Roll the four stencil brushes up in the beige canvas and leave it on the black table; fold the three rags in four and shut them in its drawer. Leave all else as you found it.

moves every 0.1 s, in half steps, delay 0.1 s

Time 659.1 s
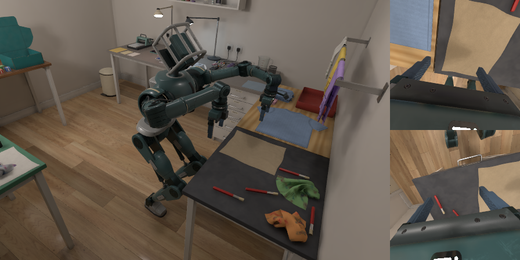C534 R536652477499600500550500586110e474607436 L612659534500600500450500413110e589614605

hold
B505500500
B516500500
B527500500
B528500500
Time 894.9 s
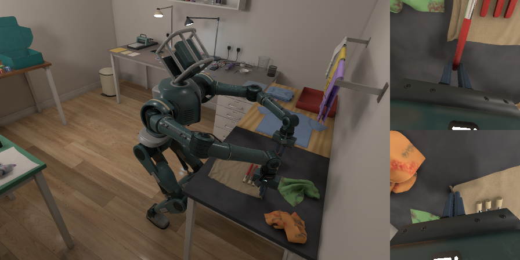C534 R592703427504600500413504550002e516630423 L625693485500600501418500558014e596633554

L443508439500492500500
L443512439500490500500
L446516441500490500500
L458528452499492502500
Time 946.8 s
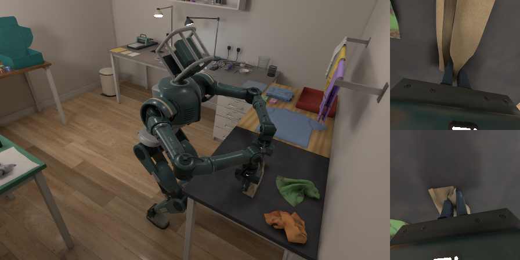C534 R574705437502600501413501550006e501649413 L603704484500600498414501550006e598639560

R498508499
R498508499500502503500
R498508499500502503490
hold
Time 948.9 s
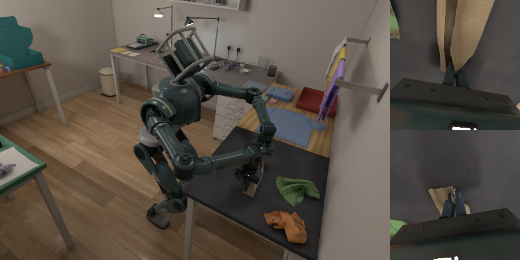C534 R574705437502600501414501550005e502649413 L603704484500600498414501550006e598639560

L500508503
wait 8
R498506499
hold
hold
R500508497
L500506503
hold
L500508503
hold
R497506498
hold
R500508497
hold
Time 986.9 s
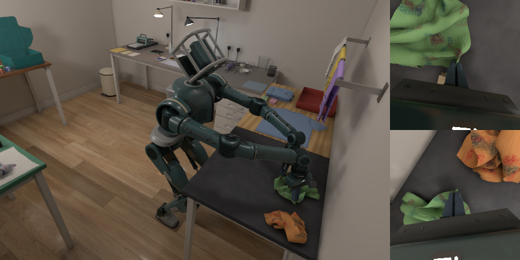C534 R624695418508598480407501464002e546640437 L625695457496600493414500551003e599641531

R472464497503524502500 L491456499
R472466497503526502500 L488456499
R471466499503526502500 L490456500
R471464499502524501500 L490458503
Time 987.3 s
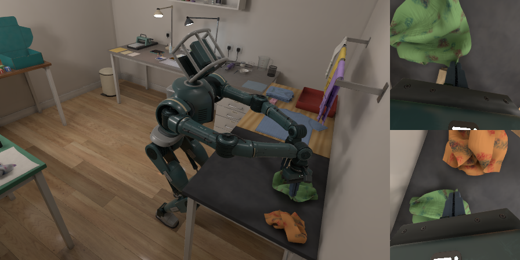C534 R618687418503598481401500483002e542636433 L623685457496600492414500551003e599636531

R467462498503524500500 L489458505502498501500
R466464500504524501500 L488458506
R466462500504526501500 L485458507e505470514
R466462503504526501500 L487458508e506472509
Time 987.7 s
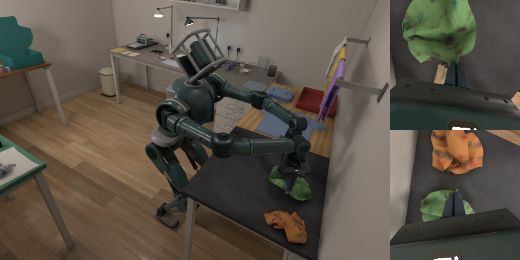C534 R612680417500599483400500499002e537632427 L621677458495600493413499550003e600631533

R463462503504524501500 L484458508
R462462505504524501500 L484460508
R463462508504526501500 L483460510
R463460510504524501500 L482460512
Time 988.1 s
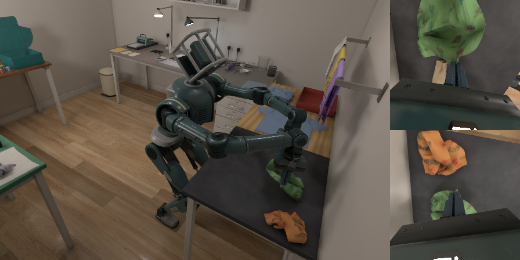C534 R603670419497599486402500521002e531628423 L617667460495600493413499550003e602626535

R463462513504522501500 L482462512
R464462519503520500500e472480485 L482462514
R466460520503516500500e469464488 L481464516
R465460522503514500500e470456491 L480462518
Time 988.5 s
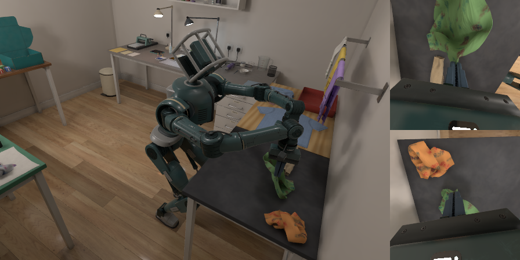C534 R596662422496599489406500533002e525623419 L613659463495600493413499550003e603623538

R465462524503512500500e466452493 L480464518
R465464524503510500500e467458494 L480466520
R464464526503510500500e469464495 L479468522
R466464527503512500500e468468497 L480468525
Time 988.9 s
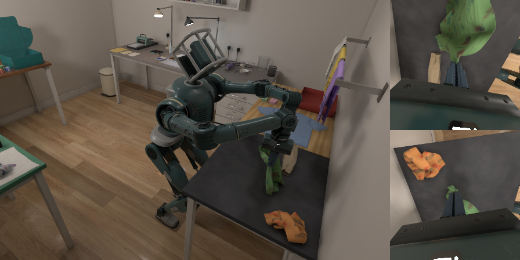C534 R587653428496600491409500542002e518614418 L608651468495600493413499550003e605619542

R466464527503512500500e471468499 L480468525
R466464530504510501500e472464502 L480470525e505480521
R470468528503508500500e475468504 L481474523e504470525
R474472526503508500500e478472504 L484478523e502470524
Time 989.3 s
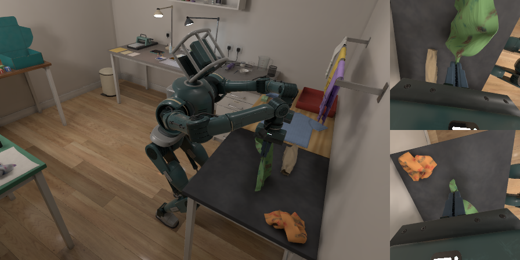C534 R580646434496600493412500548002e512607418 L604644473495600493413499550003e606614547

R480480520503506500500e482476504 L486482517
R485486514500504500500e486480505 L489488512
R493492507500502500500 L494494508
hold
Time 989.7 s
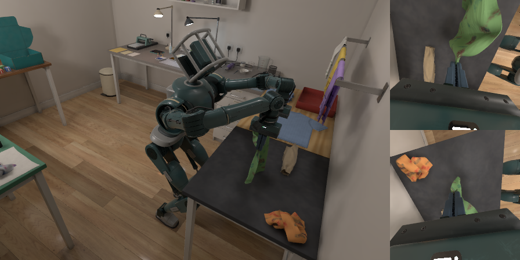C534 R578643437496600494414500551002e509602419 L602642475495600493413499550003e606612550

hold
hold
hold
hold
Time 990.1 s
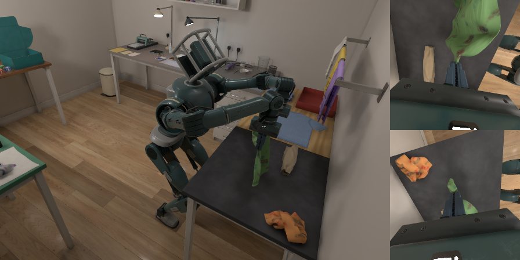C534 R578643437496600494414500551002e509603419 L602642476495600493413499550003e606612550

hold
hold
hold
hold
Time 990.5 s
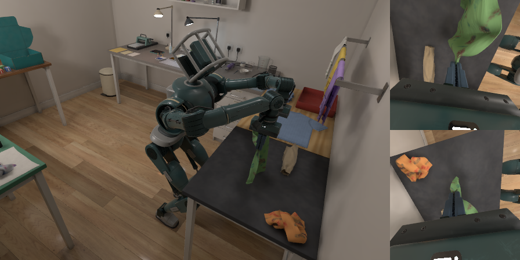C534 R578643437496600494414500551002e509603419 L602642476495600493413499550003e606612550

hold
hold
hold
hold
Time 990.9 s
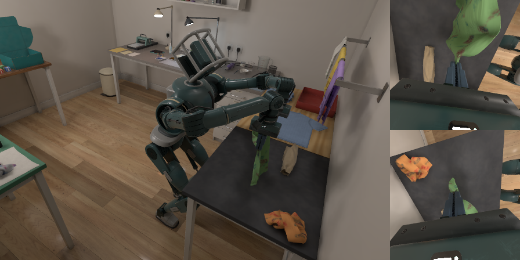C534 R578643437496600494414500551002e509603419 L602642475495600493413499550003e606612550

L500500500501500498500
hold
hold
hold
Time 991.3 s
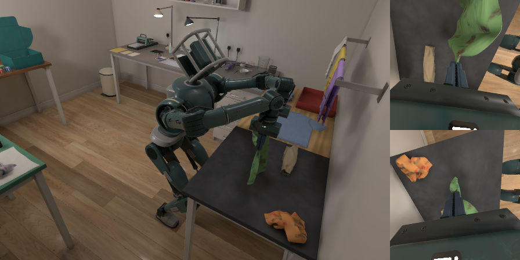C534 R578643437496600494414500551002e509603419 L602642476495600493413499550003e606612550

hold
hold
hold
hold
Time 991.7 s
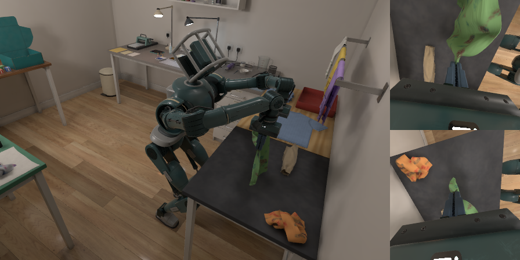C534 R578643437496600494414500551002e509603419 L602642475495600493413499550003e606612550

hold
hold
hold
hold
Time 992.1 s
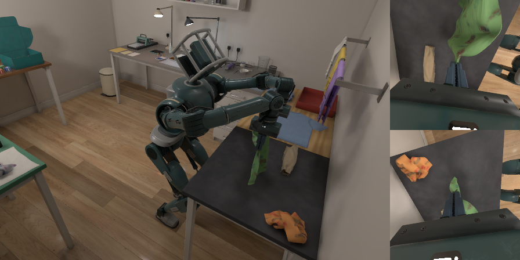C534 R578643437496600494414500551002e509603419 L602642475495600493413499550003e606612550

hold
hold
hold
hold
